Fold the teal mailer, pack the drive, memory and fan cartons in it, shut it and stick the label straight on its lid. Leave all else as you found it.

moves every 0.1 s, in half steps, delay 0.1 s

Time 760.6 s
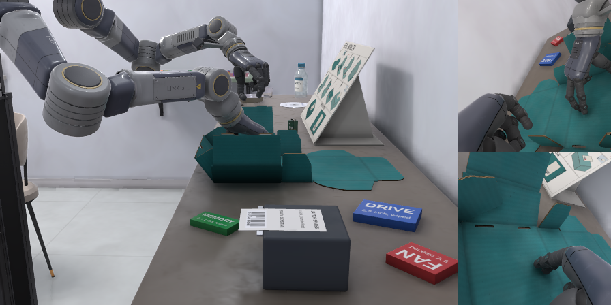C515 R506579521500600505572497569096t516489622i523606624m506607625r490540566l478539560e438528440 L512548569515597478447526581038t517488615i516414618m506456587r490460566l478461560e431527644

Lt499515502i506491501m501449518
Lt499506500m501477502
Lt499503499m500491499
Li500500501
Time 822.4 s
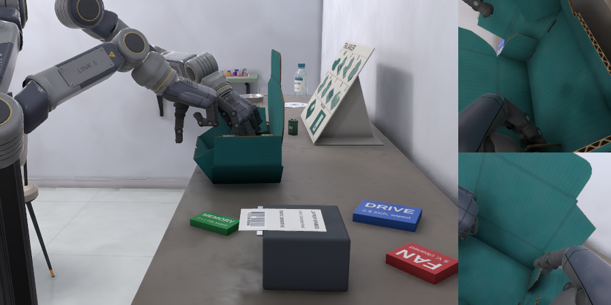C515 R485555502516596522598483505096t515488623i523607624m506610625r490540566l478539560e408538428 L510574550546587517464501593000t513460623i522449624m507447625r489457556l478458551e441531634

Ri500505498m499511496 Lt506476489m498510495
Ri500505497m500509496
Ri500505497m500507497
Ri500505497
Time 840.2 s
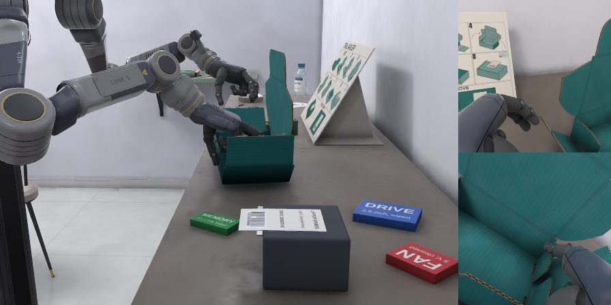C515 R497569502511599511599488508096t524521627i524633608m506638614r490540566l478539560e418537432 L502550586510576436401514501070t515496624i524411625m507410625r490459566l479461559e401545639

hold
hold
L499510497
L498520495
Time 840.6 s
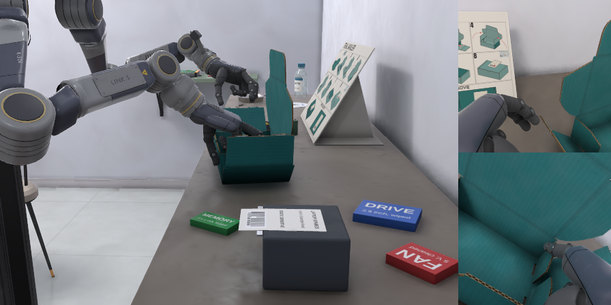C515 R497569502511599511599488508096t524521627i524633608m506638614r490540566l478539560e418537432 L502550586510576436401514501070t515496624i524411625m507410625r490459566l479461559e401545639

R498510499 L496528494
L496534494
R498508499 L497536492502498501500
L498534488e494506493
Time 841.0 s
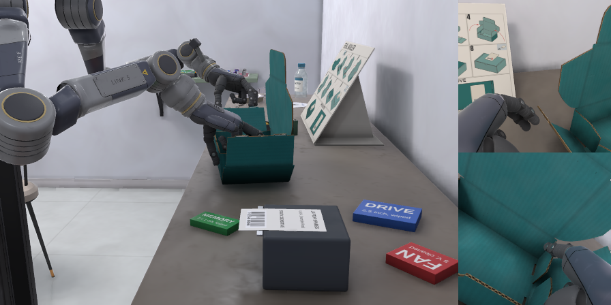C515 R497569502511599511599488508096t524521627i524633608m506638614r490540566l478539560e418537432 L501557584510577436401514501070t515496624i524411625m507410625r490459566l479461559e399548636

L498530484
L499528480
L500522478
R498508499 L500516483
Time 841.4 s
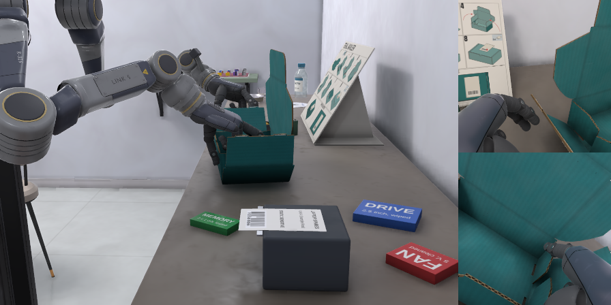C515 R497569502511599511599489508096t524521627i524633608m506638614r490540566l478539560e419537432 L501563581510577437401514500070t515496624i524411625m507410625r490459566l479461559e397550633

L499510491
hold
hold
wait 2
R498506499 L500498496502500501500
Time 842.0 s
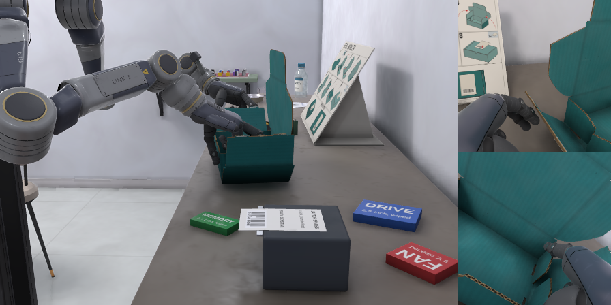C515 R497569502510599511599489508096t524521627i524634608m505638614r490540566l478539560e419537432 L501564579510577437401514501070t515496624i524411625m507410625r490459566l479461559e398551632

R498504499 L499494491506500500500
R498502499 L500492489507500498500
L500492489507498498500
L498496493
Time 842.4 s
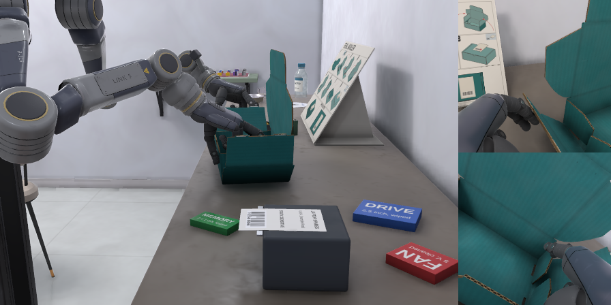C515 R497568502510599511599489508096t524520627i524634608m505637615r490540566l478539560e419537432 L502563578510579440401514501070t515496624i524411625m507410625r490459566l479461559e399551633

R496504499i500501499m497498502
Rm496497503
Rm496495504
Rm497492506
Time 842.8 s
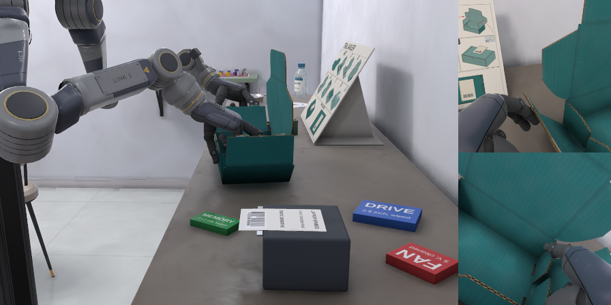C515 R497568502509599511599490508096t524521627i524633608m504638615r490540566l478539560e419536432 L502562577511580441401514500070t515496624i524411625m507410625r490459566l479461559e400551633

Rm499489507
Rm500489506
L496504499
hold
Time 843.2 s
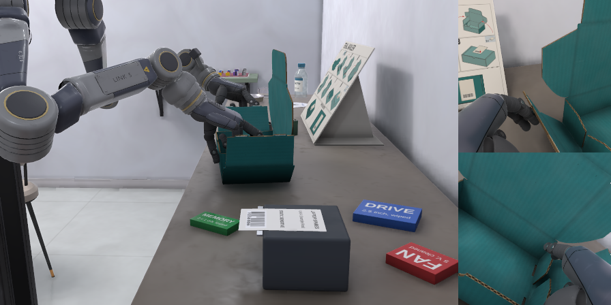C515 R497568502510599511599489508096t524522627i524633608m502636617r490540566l478539560e419536432 L502562577511580441401514500070t515496624i524411625m507410625r490459566l479461559e400551633

hold
hold
Rt500499500m500507495
Rt500499500m500509494
Rt500501500m500509493
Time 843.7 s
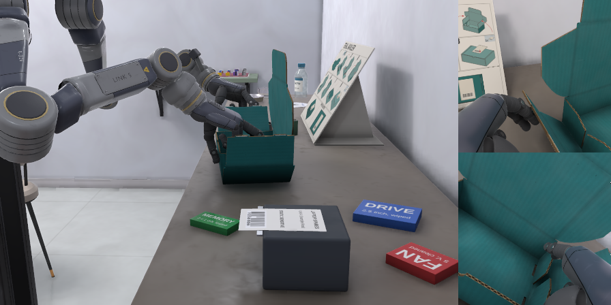C515 R497568502509599511599490508096t524521627i524633608m503640614r490540566l478539560e419536432 L502562577511580441401514500070t515496624i524411625m507410625r490459566l479461559e399551632

Rt500501500m500503498
Rm500495505
Rm500491508
hold
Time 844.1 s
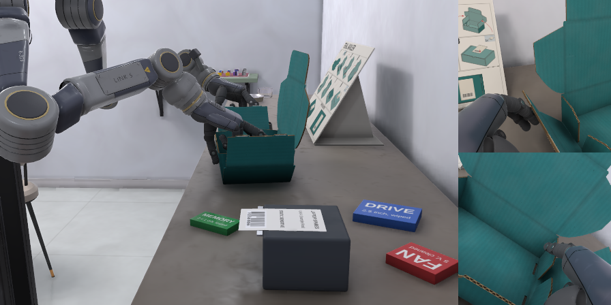C515 R497568502509599511599490508096t524520627i524633608m503647609r490540566l478539560e419536432 L502562577511580441401514500070t515496624i524411625m507410625r490459566l479461559e399551632

R498504499
Rt500502500m500495504
Rt500503500m500496503
hold
Rt500502500
L499500497502502501500
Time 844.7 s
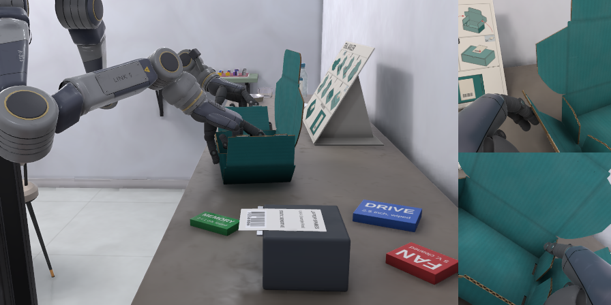C515 R497568502509599511599490508096t524521627i524633608m503644611r490540566l478539560e419536432 L502562577511580441401514500070t515496624i524411625m507410625r490459566l479461559e399551632

L504494491506502500500
L507486481513500501500
L509480471518500498500
L508478462517502496500
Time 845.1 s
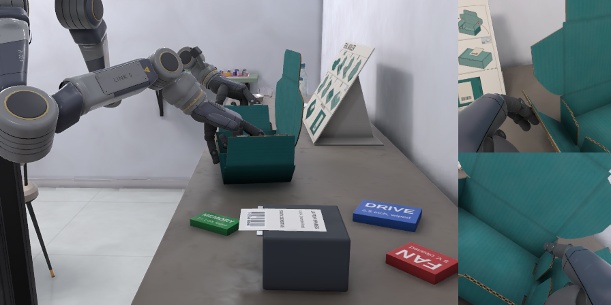C515 R497568502509599511599490508096t524521627i524633608m503644611r490540566l478539560e419536432 L503561575510583445401513502070t515496624i524411625m507410625r490459566l479461559e404549634

R498506499 L506478457515504495500
L503482454513506494500e552482505
L502488456512512492500
L504494458513518490500
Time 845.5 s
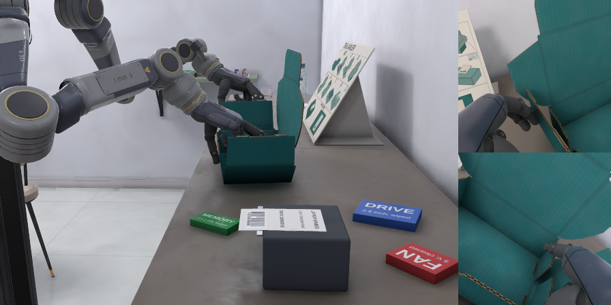C515 R497568502509599511599490508096t524521627i524633608m503644611r490540566l478539560e419536432 L505556566511589455401516506070t515496624i524411625m507410625r490459566l479461559e414547635

L505500461513524490500
L504506463513526488500
L502508468513526488500
L501510475512526485500
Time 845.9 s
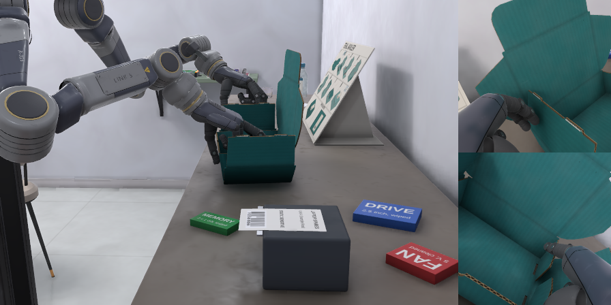C515 R497568502509599511599490508096t524521627i524633608m503644611r490540566l478539560e419536432 L506556558511592462406522525070t515496624i524411625m507410625r490459566l479461559e422543636

L503512482509526482500
R497506501 L502516490506526481500
L500518496504524480500e494484519
L499518497504524480500i501500501e496482520
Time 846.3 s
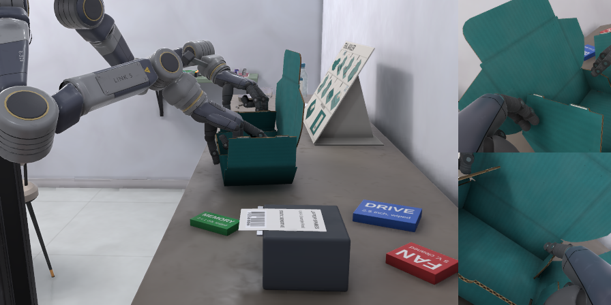C515 R497569502509599511599490508096t524521627i524633608m503644611r490540566l478539560e419536432 L507558554516593467416531544070t515496624i523410625m507410625r490459566l479461559e424541637

L501518498505520483500e499484514
L501514498503514486500
L498510499503508493500i501502500
hold
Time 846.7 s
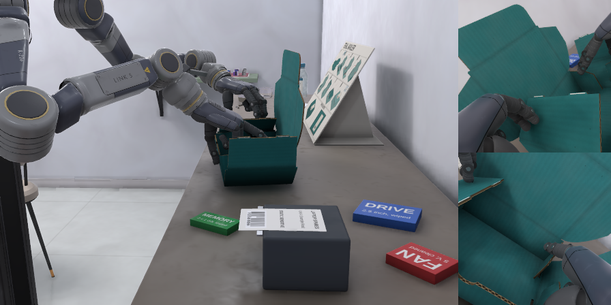C515 R497569502509599511599490508096t523521627i524633608m503644611r490540566l478539560e419536432 L508561554524591466428540557071t515496624i524409626m507410625r490459566l479461559e422538640

Li501503500
Li501504500
hold
R499506502501504503500 Li500505500
R498506506501508503500
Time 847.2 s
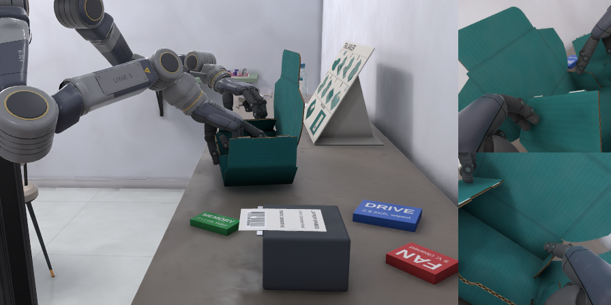C515 R497569502509599511599490508096t523521627i524633608m503644611r490540566l478539560e419536432 L508561554525591466429541558071t515496624i524409625m507410625r490459566l479461559e422538641

R500506506501510503500
R500506506499510502500
R500506506499512502500
R500506506501512503500e520500510 Li500504500
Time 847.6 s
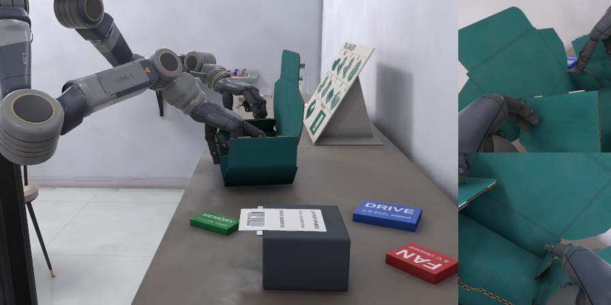C515 R497569503510599510599490500096t523520627i524633608m503644611r490540566l478539560e420538434 L508561554525591466429541558071t515496624i524410625m507410625r490459566l479461559e422538641

R500508506501510503500
R500506506501510503500
R500506504
Li500503501
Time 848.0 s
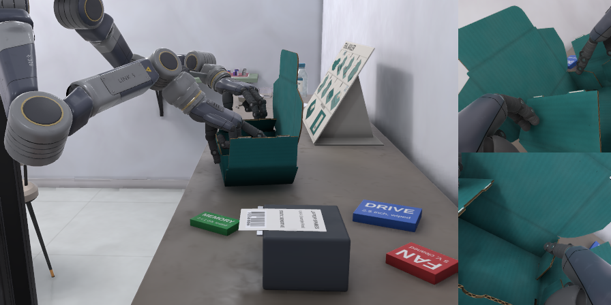C515 R497569505511599510599490493096t523520627i524633608m503644610r490540566l478539560e423539436 L508561554525591466429541558070t515496624i524411625m507410625r490459566l479461559e422538641

hold
R498506499
L499506497502502501500t500495500i500505500m500504500
L499510491503506499500t500487500i500511500m500512500
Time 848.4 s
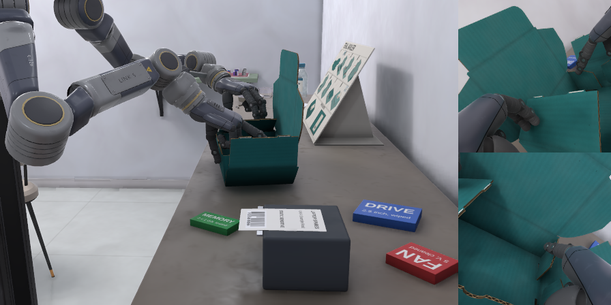C515 R497569505511599510599490493096t523520627i524633608m503644610r490540566l478539560e423539437 L508561554525591466430541558070t515496624i523412626m507411625r490459566l479461559e422538641

L497514486504510495500t500487500m500512500
L496514483505514493500t500488500i500511500m500512500
L498514484505514493500t500490500i501511500m500512500
L498516484505514493500t500492500i501512500m500505500
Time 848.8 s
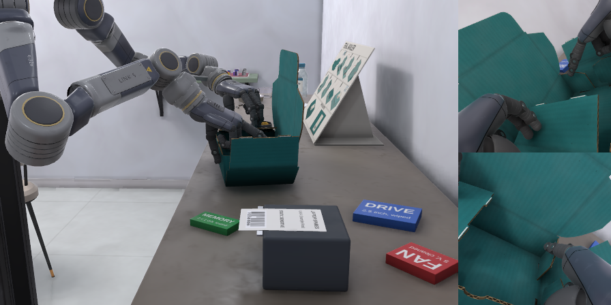C515 R497569505511599510599490493096t523520627i524633608m503644610r490540566l478539560e423539437 L508562551527590466437543564043t515481624i523422626m507425625r490459566l479461559e424536641

L496518483506514496500t500498500i500506500m500505500
L496518490509516499500t500498500i500505499m500504500
L496516494511520500500t500498499m500502500
L495514496513522501500t500494499i500504499m500503499r500500499l500500499e532466506
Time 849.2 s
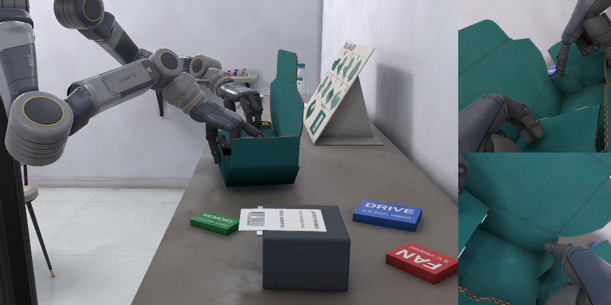C515 R497569505511599510599490493096t523520627i524633608m503644610r490540566l478539560e423539437 L508564549527591467446542573030t515475624i524432625m506429625r490459566l479461559e428533642

L495512496513522501500r500500498l500500498e532470502
L494512498513522501500r500500497l500500498
L494510498513522501500l500500498
L494510498517522500500t501498500i499503500m500504500
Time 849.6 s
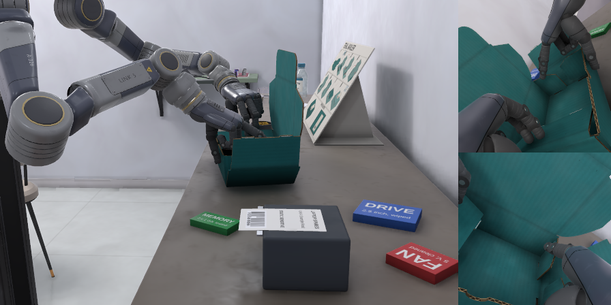C515 R497569505511599510599490493096t523520627i524633608m503644610r490540566l478539560e423539437 L508566549523593471459536584024t515471623i524434625m506430624r490459563l479461557e433528642

L491508496523524501500r500500499
L491506496525524501500t501498499
L491506494525522501500t500497499i500503499r500499499l500500499
L491508496526522500500i500504499m500503500r500499498l500499499e542458487
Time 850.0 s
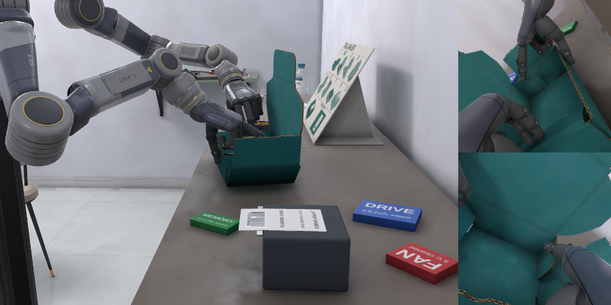C515 R497569505511599510599490493096t523520627i524633608m503644610r490540566l478539560e423539437 L506566548519597483475522594022t515470623i523434625m506433624r490459562l479460556e441522641

L491506496523522501500m500502500l500499498e538462485
L493504497514514501500r499499498e526474489
Lt500498500i500503500r499499498l500500498
Lt500499500i501502500m500499500r500500499
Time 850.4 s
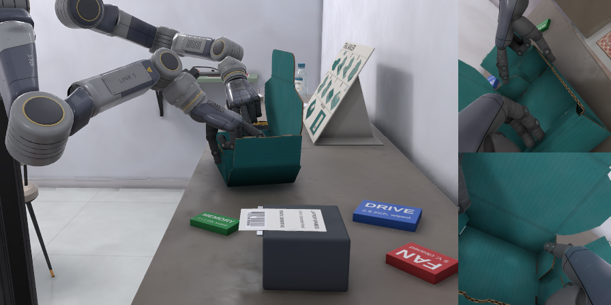C515 R497569505511599510599490493096t523520627i524633608m503644610r490540566l478539560e423539437 L506567548518598494487509599021t515471623i523435625m506435624r490458560l478459554e448516638

Lt499500500i501501500l501500500
Lt499501500m500498500r500501502l501500502
hold
Lt500501500r500501503l500501503
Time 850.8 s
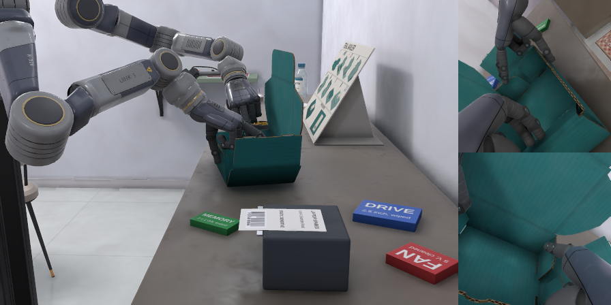C515 R497569505511599510599490493096t523520627i524633608m503644611r490540566l478539560e423539437 L505567548518598494487509599023t515472624i524435625m506434624r490459560l479460554e448515638

L496506500t500499500
L494510500504498500500t500497500m500501500
L487516499508498497500t501496500r500500499l500500499
L486518499509498495500
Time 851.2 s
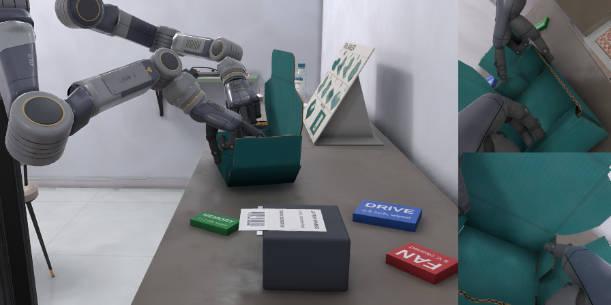C515 R497569505511599510599490493096t523520627i524633608m503644611r490540566l478539560e423539437 L505568548519598495486507599023t514472624i524435625m506434624r490459563l478461557e448515638

L485518500509496495500
L486520499509496495500r500499499l501499499
L488522497509496495500
L490528498509498495500
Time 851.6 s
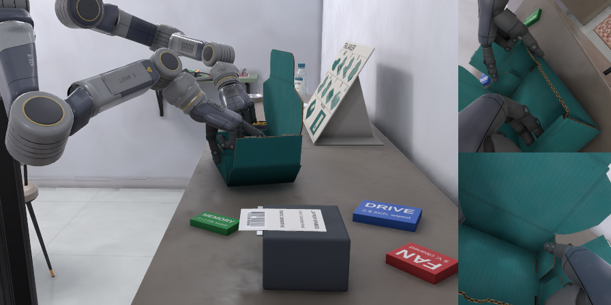C515 R497569505511599510599490493096t523520627i524633608m503644611r490540566l478539560e423539437 L503571548523597502484502599022t515471624i524434625m506434624r490459561l479460555e448514639

L493530497509498495500
L495522496506498496500
hold
hold
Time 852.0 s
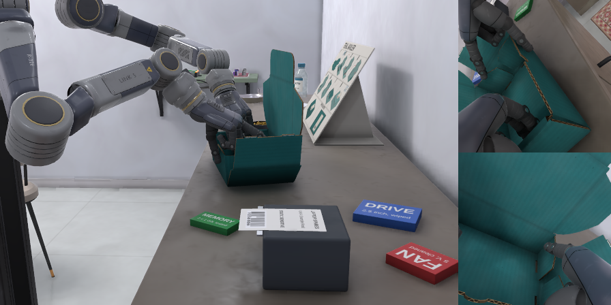C515 R497569505511599510599490493096t523520627i524633608m503644611r490540566l478539560e423539437 L502575548527596506483498599023t515472624i524434625m506434624r490458560l479460555e449515637

L497504503
L494502504t501491497i499506498m500503499e500490504
L493500506500498500500t502484495i498509498m500506498r500500499
L495498507500496500500t502484495i498510498m500506498l500500499
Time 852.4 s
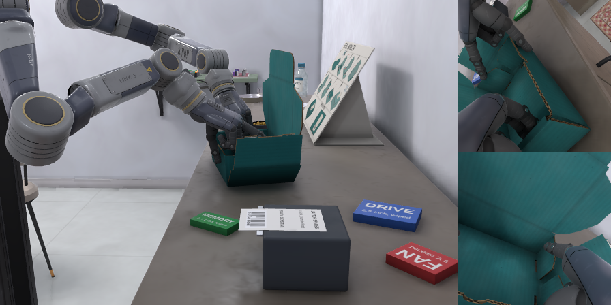C515 R497569505511599510599490493096t524520627i524633608m504644611r490540566l478539560e423539437 L501575548527596507483498599021t515471624i524434625m506435624r490458561l479460555e449514638

Lt501483495i498512497m500506498r500500498
L497498501t501482495m499507498r500499498l500499498
L497498501t502482494i499512496r500499497l500499498
Lt502481494i499512497m500507498l500499498
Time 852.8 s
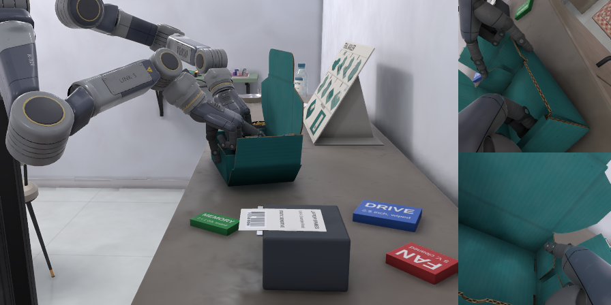C515 R497569505510599510599490493096t524520627i524633608m504644611r490540566l478539560e423539437 L501574549527596507481498598017t515469624i523436625m506438624r490458558l479459553e448514639

L500498500t502480493i499512497m500507498
L500496500t502478492i498512497m500507498l500500499
Lt502476491i498511496m500506497
L497498501t503474490i498512496m500508497
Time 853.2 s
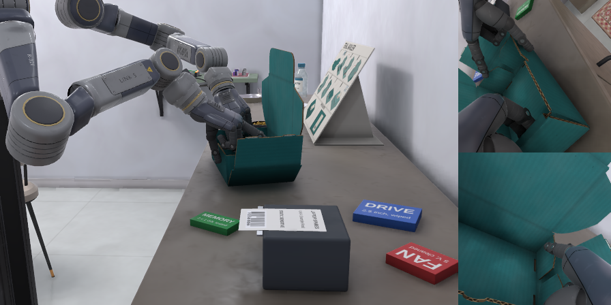C515 R497569505510599510599490493096t524520627i524633608m504644611r490540566l478539560e423539437 L501574549527596507481498598011t515467624i523441625m506441623r490457557l478458551e448513639

Lt503472489i498512496
L497498501t503472488i498512496m499508497
Lt502472488i498512496r499500499
Lm499508497
